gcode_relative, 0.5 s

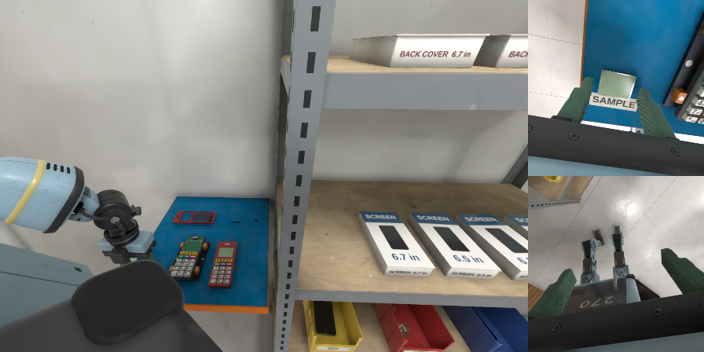R 264 -141 357, 0 0 -100, 0 -100 0, 110. L 222 547 27, 0 -1 -100, 57 -82 1, 57. Base. Head 39 32. Camera 152 56 546, 66 54 -52, 63 -78 0

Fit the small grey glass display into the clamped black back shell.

T2 G91 G1 X1.5 Y-0.5 Z-0.2
